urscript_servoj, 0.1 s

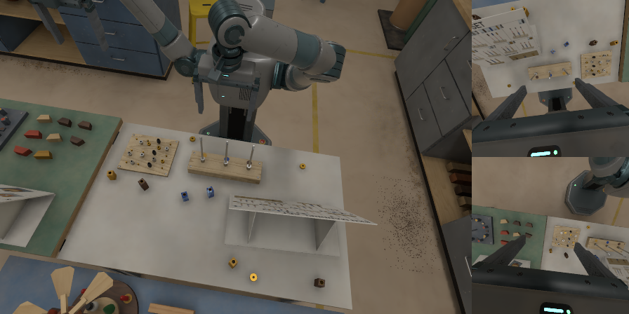R joints 2 144 20 76 -37 115 -172, 379 -467 1260, 1 0 -100, 0 100 0, 128. L joints 136 6 -90 61 -50 115 -116, 519 -3 1211, 0 0 -100, 0 -100 0, 128. Torso joints 483. Base. Camera 996 61 1756, -52 -2 -85, -15 99 7
servoj([0.0392, 2.5136, 0.3437, 1.3198, -0.6402, 2.0098, -3.0079]) # right
rq_move(0) # right
servoj([2.3746, 0.1122, -1.5627, 1.0599, -0.8727, 2.0106, -2.0283]) # left
rq_move(0) # left
set_torso([0.483])
set_base([0.000, 0.000, 0.0000])

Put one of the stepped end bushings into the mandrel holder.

servoj([0.0391, 2.5143, 0.3438, 1.3196, -0.6401, 2.0106, -3.0079]) # right
servoj([2.3747, 0.1128, -1.5623, 1.0596, -0.8719, 2.0111, -2.0285]) # left
set_base([0.000, 0.000, -0.0004])
